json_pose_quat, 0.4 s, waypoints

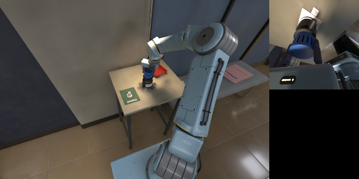R 564 -170 130, 0 0 -100, -73 -69 0, 56. Base. Camera 14 157 681, 62 -23 -75, -35 -94 0
{"arm": {"position": [0.564, -0.170, 0.130], "rotation": [0.002, 0.919, -0.395, -0.001], "gripper": 0.056}, "base": [0.000, 0.000, 0.000]}

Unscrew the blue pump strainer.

{"arm": {"position": [0.567, -0.172, 0.130], "rotation": [0.002, 0.941, -0.338, 0.000], "gripper": 0.046}}
